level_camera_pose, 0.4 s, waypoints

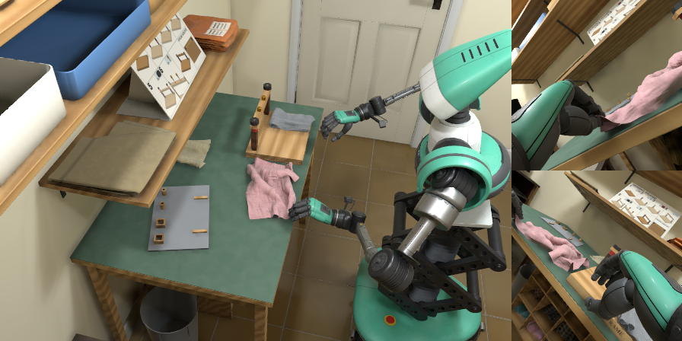R 297 1192 1501, -55 81 -17, -78 -58 -24, 30, tips 15 24 124, 21 69 125, 4 69 125, -13 69 122, -28 71 109. L 135 1252 1156, -85 50 15, 49 87 -9, 0, tips 12 -44 124, 20 -51 126, 3 -49 125, -12 -47 122, -27 -49 109. Base. Camera 1286, 0 67 74, 100 0 0
R574798625445581483422442476030t500500500i500500500m500500500r500500500l500500500 L534813539415550515549587491000t500500500i500500500m500500500r500500500l500500500 B500500500

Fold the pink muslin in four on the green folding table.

Rl499501501 L534814539415551514550586491000t505481492i499514494m501505497 B499501500
